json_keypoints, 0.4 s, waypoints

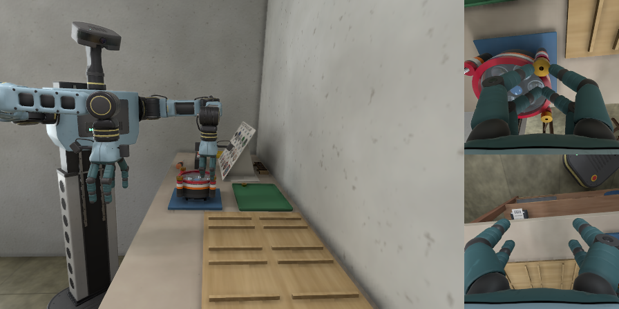R 500 -163 163, 2 1 -100, -66 75 -1, 87, tips 19 -52 131, 19 52 131, -19 52 131, -19 -52 131. L 495 200 127, 0 0 -100, 64 -77 -1, 18, tips 19 17 131, 19 -18 130, -19 -5 127, -19 7 127. Base. Camera 1146 -447 422, -62 75 -23, 76 65 5
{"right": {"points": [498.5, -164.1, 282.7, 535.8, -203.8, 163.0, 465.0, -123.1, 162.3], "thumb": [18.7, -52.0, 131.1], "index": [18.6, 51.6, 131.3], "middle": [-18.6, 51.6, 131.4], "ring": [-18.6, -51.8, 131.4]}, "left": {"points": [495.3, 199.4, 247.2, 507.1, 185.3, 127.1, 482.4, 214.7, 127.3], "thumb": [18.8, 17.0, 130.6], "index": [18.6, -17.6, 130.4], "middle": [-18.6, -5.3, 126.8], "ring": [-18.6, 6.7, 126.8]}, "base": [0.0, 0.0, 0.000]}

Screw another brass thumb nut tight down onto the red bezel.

{"right": {"points": [499.1, -164.1, 282.2, 536.5, -203.9, 162.6, 465.4, -122.9, 161.9], "thumb": [18.7, -52.0, 131.4], "index": [18.6, 51.8, 131.3], "middle": [-18.6, 51.9, 131.4], "ring": [-18.6, -51.9, 131.6]}, "left": {"points": [492.8, 220.4, 246.8, 488.0, 210.4, 126.7, 498.0, 232.0, 126.9], "thumb": [18.7, 6.0, 126.7], "index": [18.6, 2.2, 121.7], "middle": [-18.6, 1.0, 123.3], "ring": [-18.6, -0.4, 123.6]}, "base": [0.1, 0.2, 0.000]}
